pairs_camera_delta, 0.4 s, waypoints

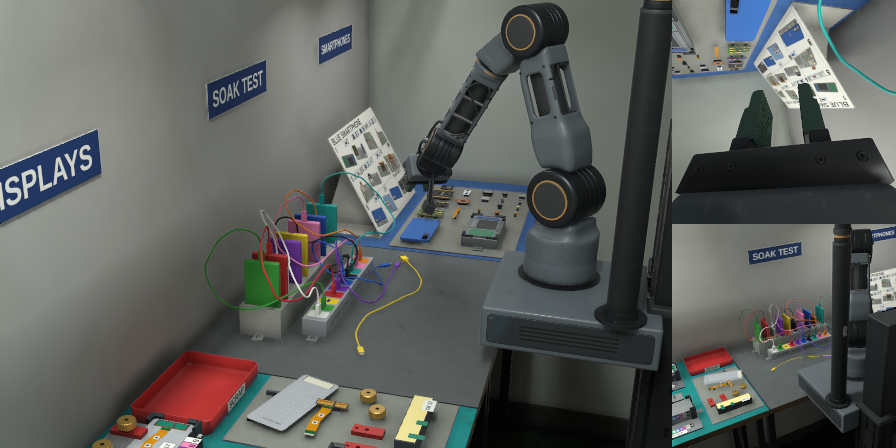R 190 -97 2043, -21 34 92, -97 4 -23, 30. Base. Camera 802, 0 -94 -34

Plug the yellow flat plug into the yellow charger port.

position x=+14 y=+81 z=+30 rotation rx=+10.4 ry=-3.5 rz=-0.6 | base forward=+0 left=+0 turn_left=+0.0
